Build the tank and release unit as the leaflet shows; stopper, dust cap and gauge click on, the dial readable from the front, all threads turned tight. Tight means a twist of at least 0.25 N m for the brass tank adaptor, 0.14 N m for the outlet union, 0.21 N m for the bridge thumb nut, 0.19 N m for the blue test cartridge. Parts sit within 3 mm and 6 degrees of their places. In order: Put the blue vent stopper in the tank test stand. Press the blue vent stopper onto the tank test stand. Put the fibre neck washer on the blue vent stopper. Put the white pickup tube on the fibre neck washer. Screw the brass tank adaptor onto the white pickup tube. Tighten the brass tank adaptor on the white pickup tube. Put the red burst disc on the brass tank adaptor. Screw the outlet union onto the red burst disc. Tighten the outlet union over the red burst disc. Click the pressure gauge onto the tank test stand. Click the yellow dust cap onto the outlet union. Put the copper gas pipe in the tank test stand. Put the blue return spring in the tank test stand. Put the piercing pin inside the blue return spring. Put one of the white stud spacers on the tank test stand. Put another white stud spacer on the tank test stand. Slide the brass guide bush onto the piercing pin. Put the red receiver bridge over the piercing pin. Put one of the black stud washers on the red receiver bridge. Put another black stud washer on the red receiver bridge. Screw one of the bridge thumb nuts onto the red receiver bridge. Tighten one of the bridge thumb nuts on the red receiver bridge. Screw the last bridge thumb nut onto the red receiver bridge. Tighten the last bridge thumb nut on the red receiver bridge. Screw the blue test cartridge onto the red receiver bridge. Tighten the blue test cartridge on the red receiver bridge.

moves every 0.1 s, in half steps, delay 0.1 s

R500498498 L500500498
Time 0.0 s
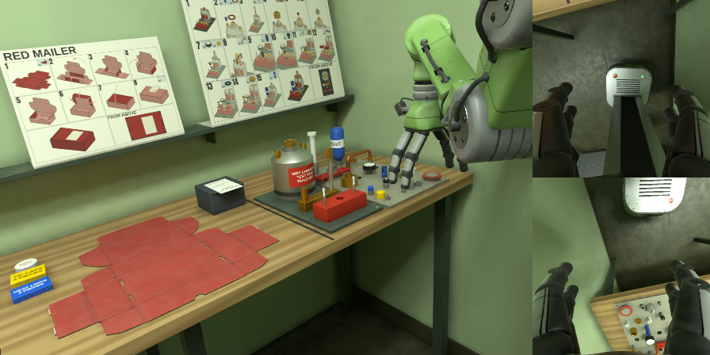C518 R648569491500600500407500462126t518426647i518574647m482574647r482426647e662533420 L578569443500600500593500538126t518574647i518426647m482426647r482574647e571529370

R496498507 L497500514500492500500
R488500524500498500500 L488500538500480500500
R476500539500496500500e490490539 L469498564500466500500
R463500548500496500500 L444498581500456500500e503494575
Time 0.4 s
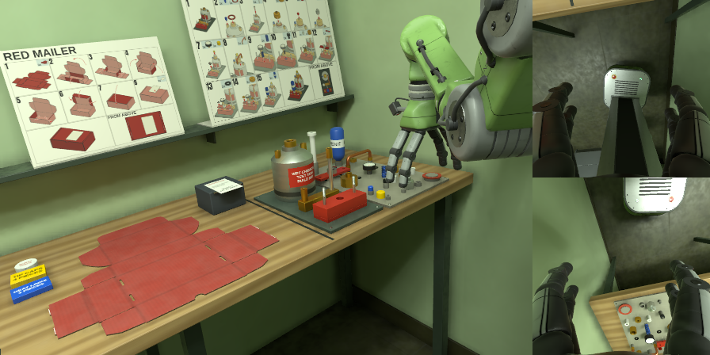C518 R645569495500600500408500461126t518426647i518574647m482574647r482426647e661532425 L575569450500600500587500549126t518574647i518426647m482426647r482574647e571529377

R453500546500496500500 L413500581502448500500
R445500538502496500500 L385500572502446500500
R440496524502496500500 L366498548502448500500
R439496511502496500500 L355496525501450502500
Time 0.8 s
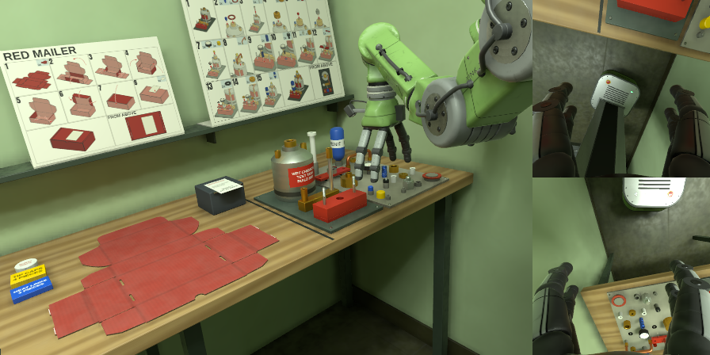C518 R635569504501600499409500459126t518426647i518574647m482574647r482426647e657531434 L554569465501600499563500577126t518574647i518426647m482426647r482574647e569528393

R440496499502496500500 L352498499501454502500
R445498490501496502500 L350498480501458502500
R448498485500496502500 L355498463501460502500
R451498481 L361498448501462502500
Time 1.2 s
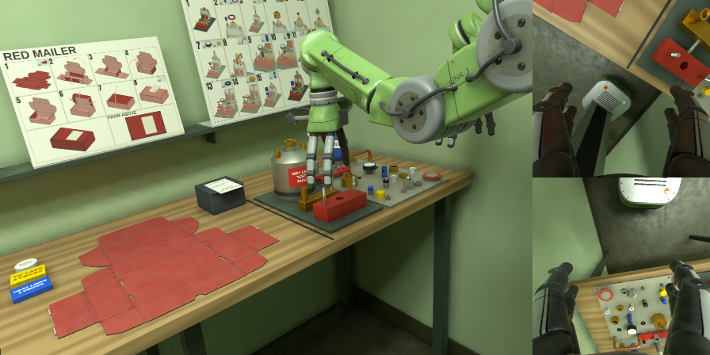C518 R623569503500600500410500456126t518426647i518574647m482574647r482426647e653531437 L524569463501600500537500593126t518574647i518426647m482426647r482574647e560527398

R453498475500496500500 L366498435501464502500
R456498470 L373498422499464504500
R461500465 L383500408499466504500
R465500460500498502500 L390500397500466502500
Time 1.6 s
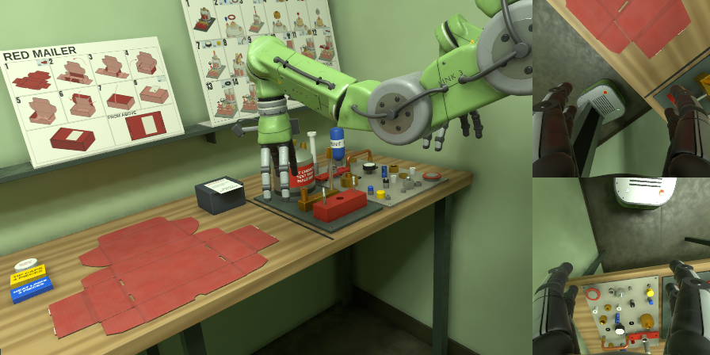C518 R613569498501600500411501454126t518426647i518574647m482574647r482426647e651532435 L498569448501600500512500599126t518574647i518426647m482426647r482574647e552527397

R468500455500496502500 L401498388500466502500
R471498453 L409498380500468502500
R476498450500496500500 L422498371499468504500
R480498447 L431498365497466503500
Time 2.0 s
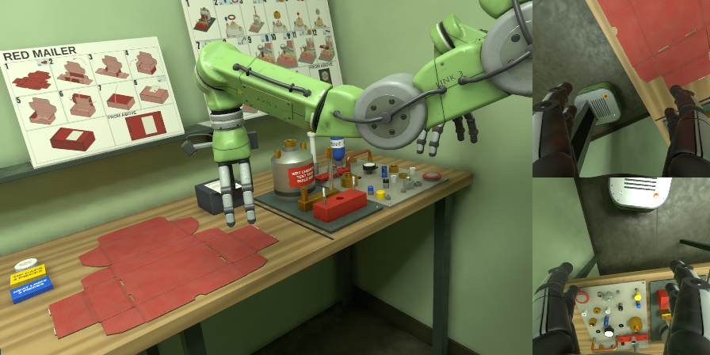C518 R607569488500600500412500452126t518426647i518574647m482574647r482426647e651533431 L479569424501600501489499599126t518574647i518426647m482426647r482574647e546526391

R487500445500496500500 L445498362498466501500
R492500442 L456498359498468501500
R497500437500498502500 L469498354498466501500
R502500435498496501500 L482498351498466501500
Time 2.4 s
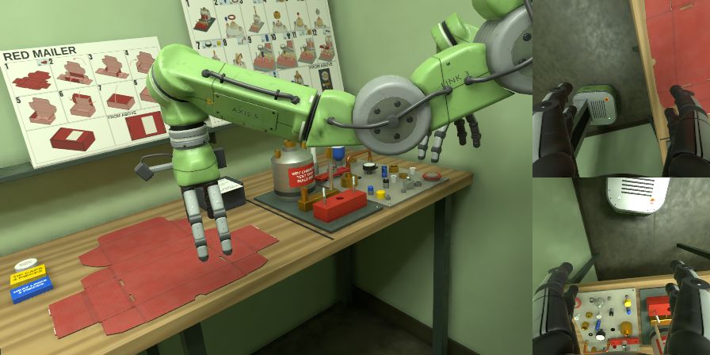C518 R604569476500600501413501451126t518426647i518574647m482574647r482426647e655534424 L469569395500600500465500594126t518574647i518426647m482426647r482574647e542525383

R512500431 L495498350500464502500
R518500428498496500500 L506500349500464502500
R527500428 L518500356498464500500
R532500430500498500500 L527498371498466500500
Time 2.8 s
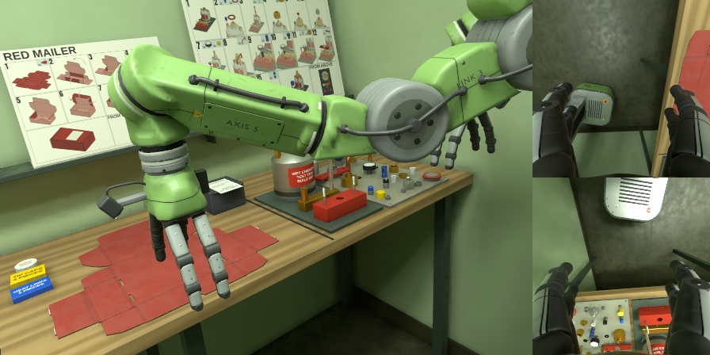C518 R607569462500600501414500448126t518426647i518574647m482574647r482426647e663534416 L469569366500600501443499582126t518574647i518426647m482426647r482574647e543526375

R534500439500498500500 L530498392498470500500
R531500450498498500500 L528498416498476501500
R523502469498498500500 L522500448496484499500
R512502486 L512500478
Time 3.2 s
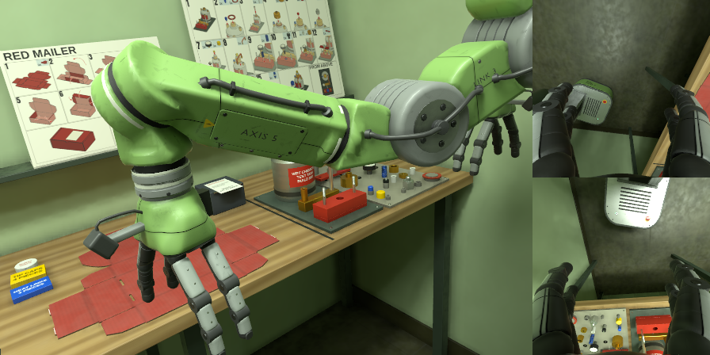C518 R613569451500600501415500447126t518426647i518574647m482574647r482426647e672535410 L474569348500600501429499571126t518574647i518426647m482426647r482574647e545526370

L503500497498498500500
R501500502
hold
B502500500
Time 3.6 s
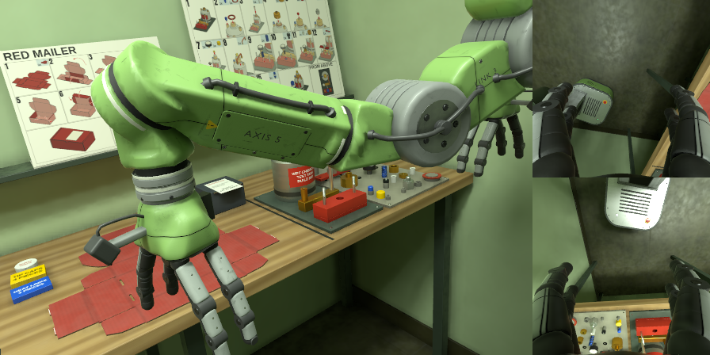C518 R614569451500600500415500447126t518426647i518574647m482574647r482426647e672534409 L474569347500600500429500570126t518574647i518426647m482426647r482574647e545526370

B508499500
B517498501
B527497502
B535496502
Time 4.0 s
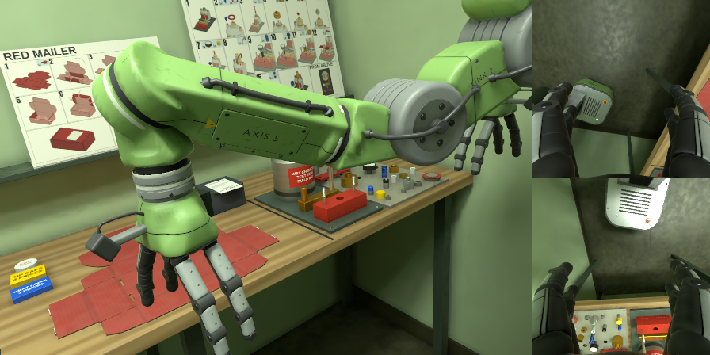C518 R612569456500600501415500447126t518426647i518574647m482574647r482426647e670534415 L473569351500600501428499570126t518574647i518426647m482426647r482574647e543526376

B543494502
B550494503
B555493503
B559493503
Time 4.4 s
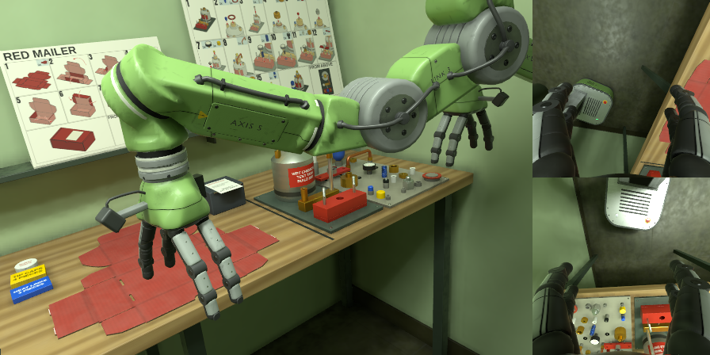C518 R606569476500600501416500446126t518426647i518574647m482574647r482426647e665534435 L468569371500600500428500569126t518574647i518426647m482426647r482574647e538526394

B562492503
L502498501 B564493504
B564493504
B564493503
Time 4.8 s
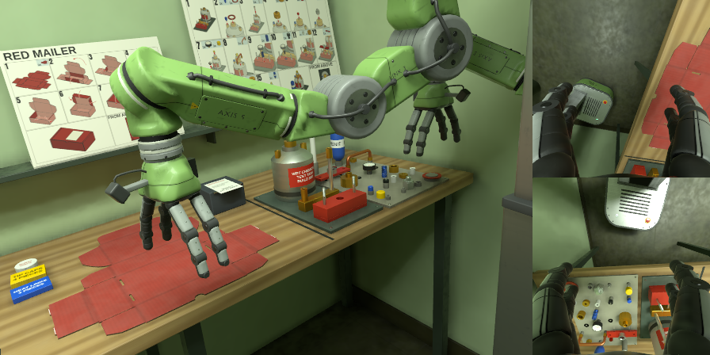C518 R598569501500600500416500445126t518426647i518574647m482574647r482426647e657534460 L461569394500600500427500569126t518574647i518426647m482426647r482574647e531526418

B562492503
B559493503
B554494503
B548494503
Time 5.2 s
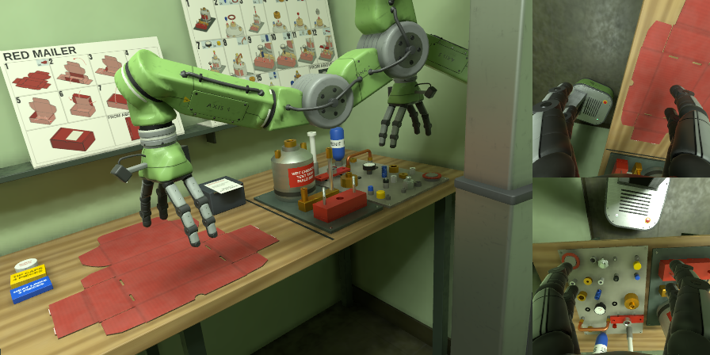C518 R590569525500600500417500445126t518426647i518574647m482574647r482426647e650534484 L454569417500600500427500568126t518574647i518426647m482426647r482574647e524526441

B541495502
B534496502
B525497501
B516498501
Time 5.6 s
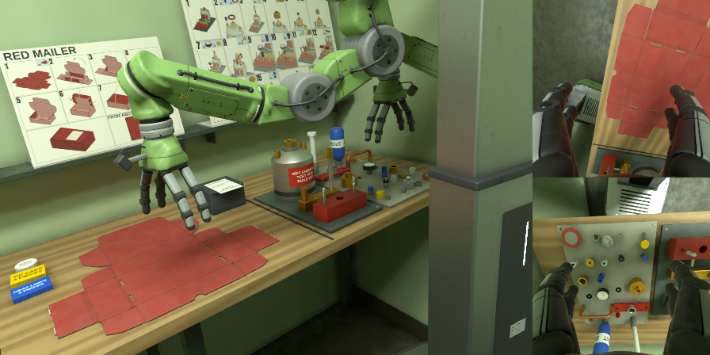C518 R586569539500600500417500444126t518426647i518574647m482574647r482426647e646534499 L450569430500600500426500568126t518574647i518426647m482426647r482574647e520526455

B507499500
hold
hold
hold
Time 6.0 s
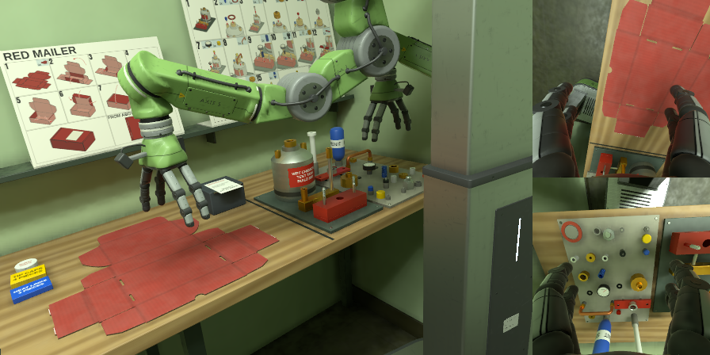C518 R585569540500600500417500444126t518426647i518574647m482574647r482426647e645534500 L450569431500600500426500568126t518574647i518426647m482426647r482574647e520526457

hold
hold
R498500501500496500500t500502500i500498500m500498500r500502500 L499498502
R494500498500492500500t500508500i500492500m500492500r500508500 L499498498
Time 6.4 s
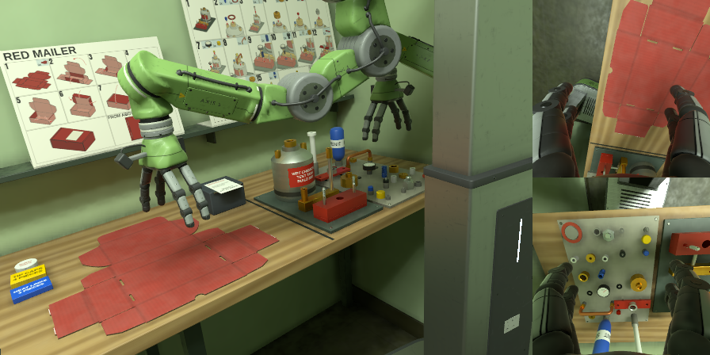C518 R585569540500600500418500443126t518427647i518573647m482573647r482427647e645534500 L449569431500600500426500568126t518574647i518426647m482426647r482574647e519526457

R489506495500488500500t500512500i500488500m500488500r500512500 L494498492
R485514494500484500500t500510500i500489500m500489500r500511500e496504505 L491498489
R484522491500482500500t500508500i500489500m500489500r500511500e497502503 L485498487
R483526493500482500500t500506500i500489500m500489500r500511500e499502504 L481500486
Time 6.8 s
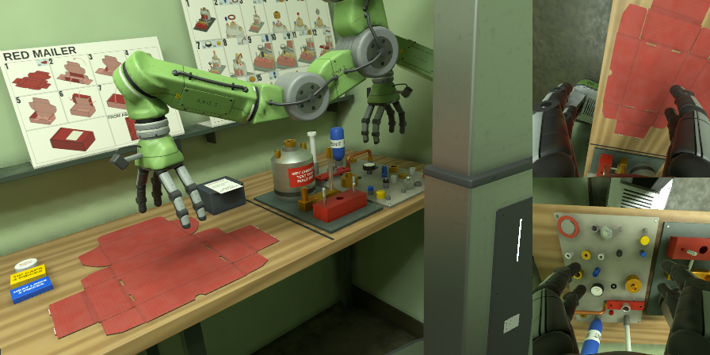C518 R582572539500600501424501435103t518440647i518559647m482559647r482441647e644535502 L447569429500600500426500568126t518574647i518426647m482426647r482574647e517525455

R483528493499482502500t500505500i500489500m500489500r500511500e499504504 L478498483
R483528493499480502500t500506500i500489500m500489500r500511500e497504503 L475498480
R483528493499480502500t500507500i500489500m500489500r500511500 L471496477
R483528493500482500500t500508500i500489500m500489500r500511500 L469498476
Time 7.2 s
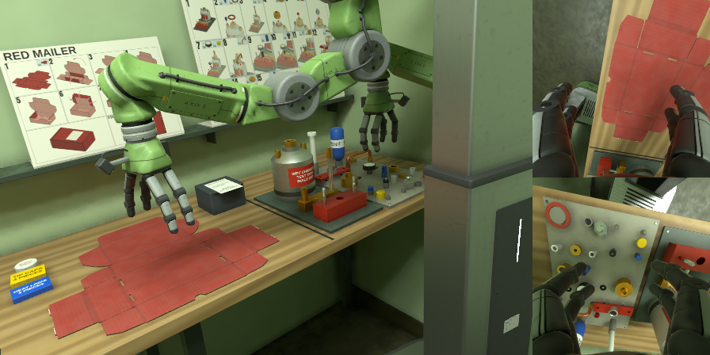C518 R578578537500600500434500425081t518448647i518545647m482545647r482455647e643536503 L442569425501600500426500568126t518574647i518426647m482426647r482574647e511524453

R483528493500482500500t500509500i500489500m500489500r500511500 L468496474
R483528493499480502500t500509500i500488500m500488500r500512500 L466498473
R483528493499480502500t500509500i500488500m500488500r500512500 L465498471
R483528493500480500500t500510500i500487500m500487500r500513500 L464498473
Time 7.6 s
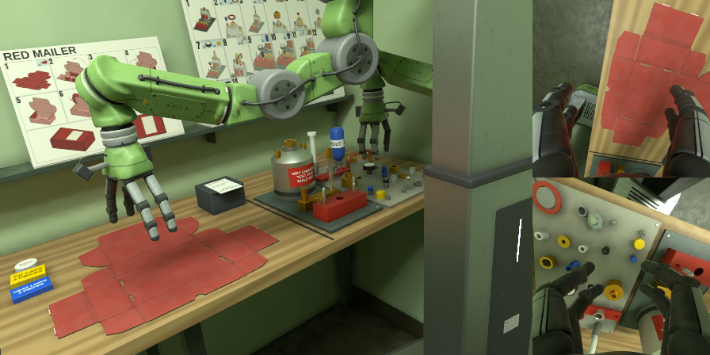C518 R574584536500600500444500417056t518460647i518531647m482531647r482469647e642538504 L434569420501600500426500568126t518574647i518426647m482426647r482574647e504521449

R483526493500480500500t500512499i500494499m500494499r500506499 L464496473
R483526493499480502500t500512499i500494499m500494499r500506499 L466498473
R481526492499480502500t500512500i500496500m500496500r500504500 L468498474
R483528493499482502500t500503499i500492498m500492498r500508498 L470498475
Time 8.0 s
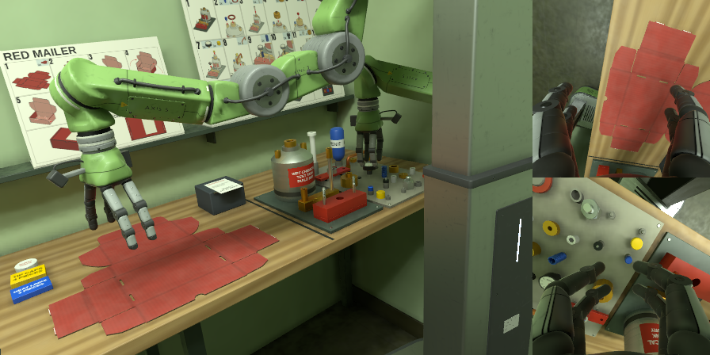C518 R570589534500600500457500410032t518475646i518522646m482522646r482478646e640540505 L427569414501600500426500568126t518574647i518426647m482426647r482574647e496518445

R483528493500482500500t500513495i500476491m500476491r500524491 L471496477
R483528493500482500500t500503500i500500501m500500501r500500501 L473496478
R485528494499482502500t500509499i500492498m500492498r500508498 L477496481
R489528495499486502500t500497503i500512504m500512504r500488504 L480498484
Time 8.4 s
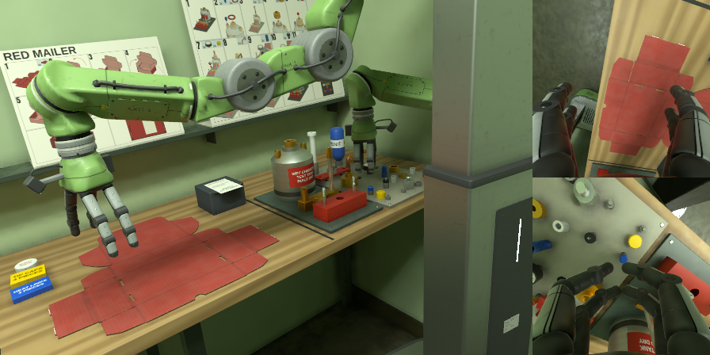C518 R566595533501600499469500405014t518483645i518512644m482512644r482488644e637542506 L421569409501600500426500568126t518574647i518426647m482426647r482574647e490514441

R493528496501490502500 L485498487
R496522499 L489498488
R500518500500498500500 L492498493
R502510501 L495498496
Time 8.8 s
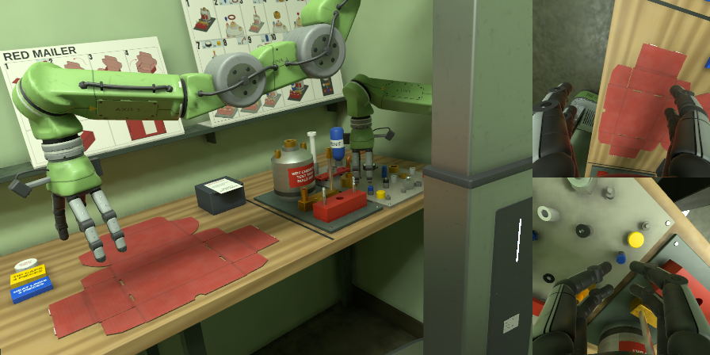C518 R565600532500600500473500404024t518480647i518520646m482520646r482480646e637543506 L417569407500600500426500568126t518574647i518426647m482426647r482574647e487512439

R502506501
hold
L504498499
hold
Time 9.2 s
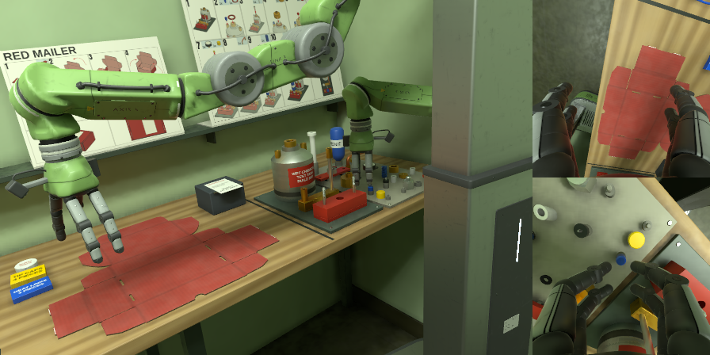C518 R565601532500600500474500404025t518480647i518520646m482520646r482480646e637544506 L417569407500600500426500568126t518574647i518426647m482426647r482574647e487511439

hold
hold
L504496501
R504498499
hold
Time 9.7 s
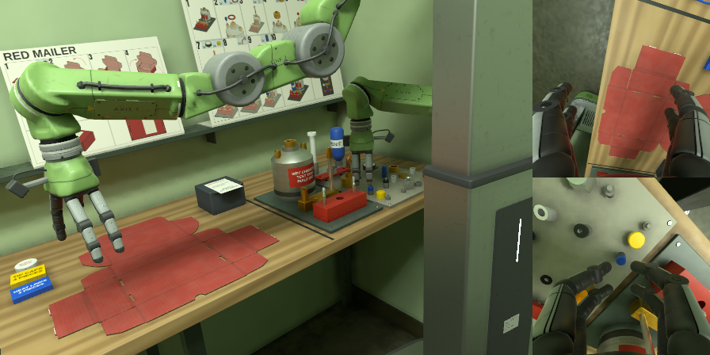C518 R565601532500600500473500404025t518480647i518520646m482520646r482480646e637544506 L417569407500600500426500568126t518574647i518426647m482426647r482574647e487512439

hold
hold
R502508501
R502516501501498502500
R502524501
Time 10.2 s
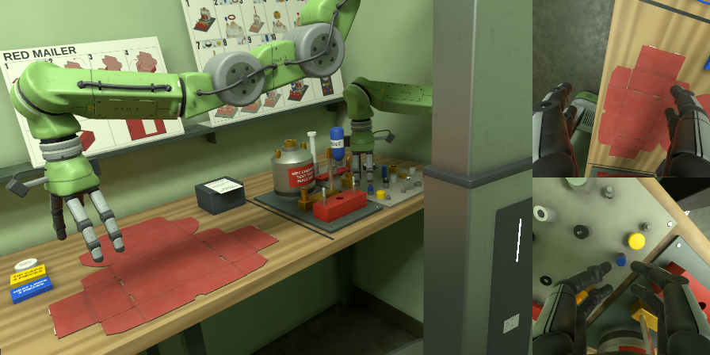C518 R565602532500600500474500403025t518480647i518520646m482520646r482480646e637544506 L417569407500600500426500568126t518574647i518426647m482426647r482574647e487511439

R502526499 L504498499
R504520499
R504512499
R502504501
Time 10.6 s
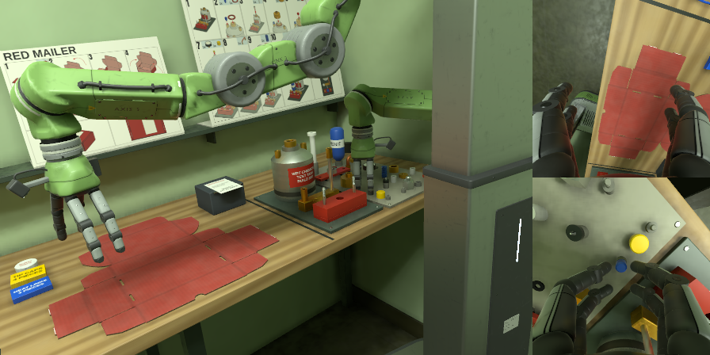C518 R565607532500600500474500403025t518480647i518520646m482520646r482480646e638545506 L417569407500600500426500568126t518574647i518426647m482426647r482574647e487512439

hold
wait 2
R502500501t500506500i500495500m500495500r500505500
hold
Rt500506500i500495500m500495500r500505500
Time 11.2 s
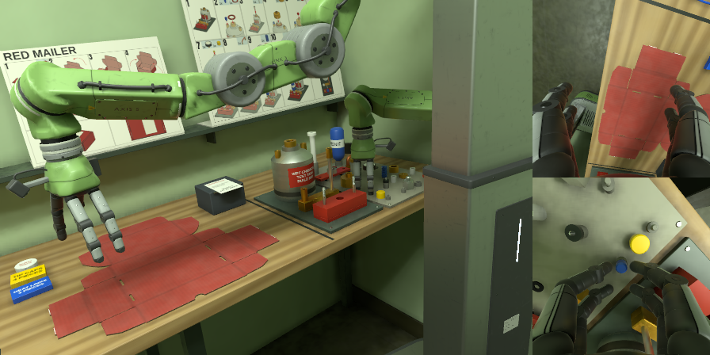C518 R565607532499600500474500403017t518484647i518517647m482517647r482483647e638545506 L417569407500600500426500568126t518574647i518426647m482426647r482574647e487512439

R502500501500498500500t500506500i500495500m500495500r500505500
Ri500495500m500495500r500505500 L502498501
Rt500502499i500499499m500498500r500502500
R502500499500498500500t500506497i500491496m500494497r500506497
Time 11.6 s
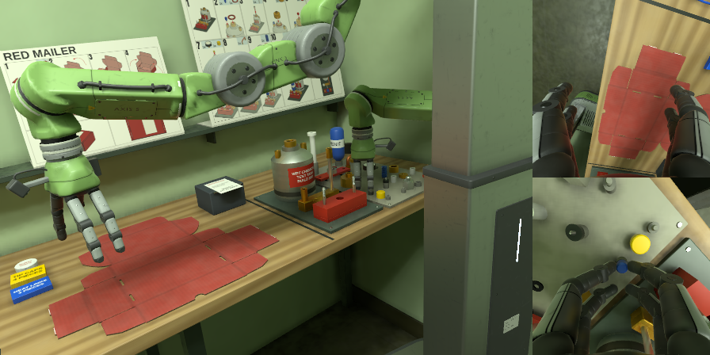C518 R565607532500600500475500403013t518487648i518516647m482512647r482488647e638545506 L417569407500600500426500568126t518574647i518426647m482426647r482574647e487512439

R502498501t500511495i500484493m500487494r500513494
R500478500t500514494i500479491m500483492r500517492
R496454505t500514493m500488494r500512494
R487432517500496500500t500515493i500479491m500488494r500512494
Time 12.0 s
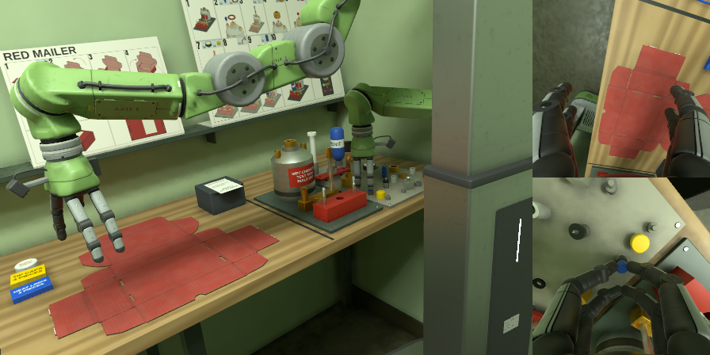C518 R565603533499600500476500403010t518488647i518514646m482506643r482494643e638544506 L417569407500600500426500568126t518574647i518426647m482426647r482574647e487512439

R472420531500492500500
R450412542500488500500
R435410545501486498500
R420410539501484498500
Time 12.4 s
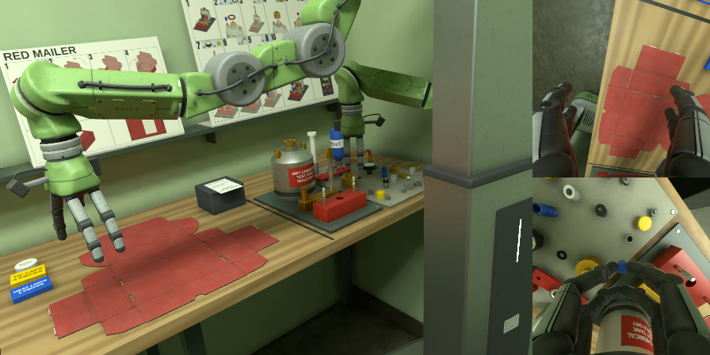C518 R556585540499600500483500401010t518489646i518514646m482506643r482494643e626539511 L417569407500600500426500568126t518574647i518426647m482426647r482574647e487512439

R412414524500484500500
R405420505500484500500
R400426494500482500500
R394438484500482500500
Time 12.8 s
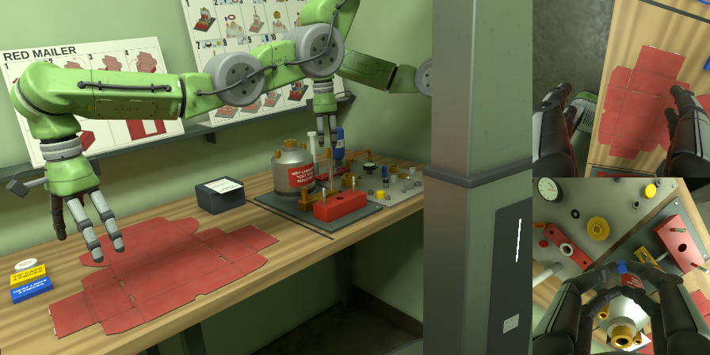C518 R536569543501600500495500400010t518489646i518514646m482506643r482494643e605528517 L417569407500600500426500568126t518574647i518426647m482426647r482574647e487512439

R390450478499482502500
R383466478499482502500
R380478482499480502500
R395494490501482502500
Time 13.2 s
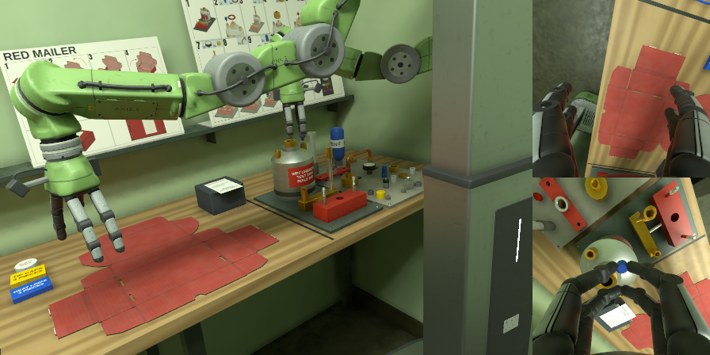C518 R512562538502600500509500400010t518489646i518514646m482506643r482494643e584517520 L417569407500600500426500568126t518574647i518426647m482426647r482574647e488512439

R416508496501484504500
R450522500
R479526500501496504500
R498520499501498504500
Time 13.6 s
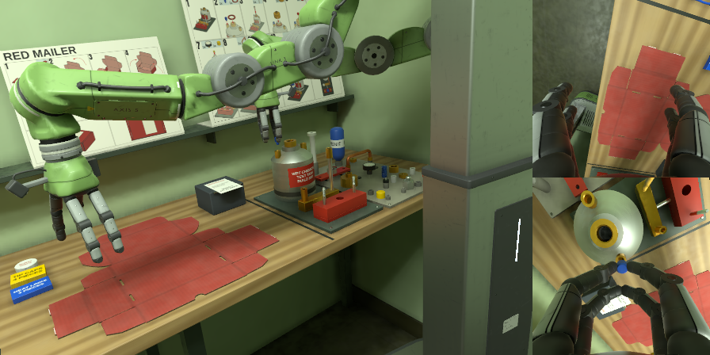C518 R499565538501600500516500401010t518489646i518514646m482506643r482494643e573513521 L417569407500600500426500568126t518574647i518426647m482426647r482574647e488512439

R502508499
hold
hold
hold
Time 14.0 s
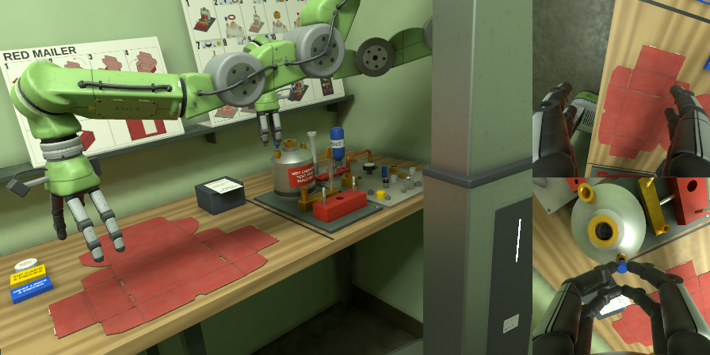C518 R499566538500600500517500401010t518489646i518514646m482506643r482494643e574514521 L417569407500600500426500568126t518574647i518426647m482426647r482574647e488512439

R502500501
R504502501
R504504501
R504508499
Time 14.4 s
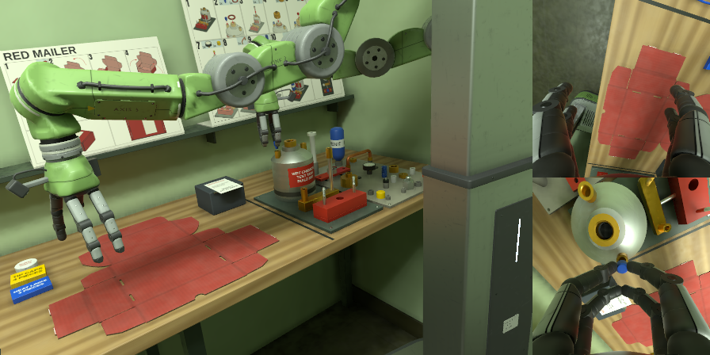C518 R499567538500600500517500401010t518489646i518514646m482506643r482494643e574514521 L417569407500600500426500568126t518574647i518426647m482426647r482574647e488512439

R502510499
R502510499
R504510499
R504510499
